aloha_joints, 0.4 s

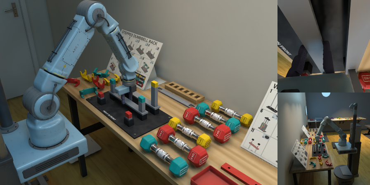R joints -6 37 -1 116 -7 31 86, 512 36 55, -1 -1 -100, 100 -1 -1, 35. Torso joints 510. Base. Camera -183 -962 745, 53 70 -47, 79 -61 -2
[-0.101, 0.651, -0.026, 2.031, -0.114, 0.540, 1.501, 0.49, 0.510, 0.000, 0.000, 0.000]

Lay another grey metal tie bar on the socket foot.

[-0.100, 0.654, -0.025, 2.024, -0.115, 0.545, 1.498, 0.63, 0.510, 0.000, 0.000, 0.000]
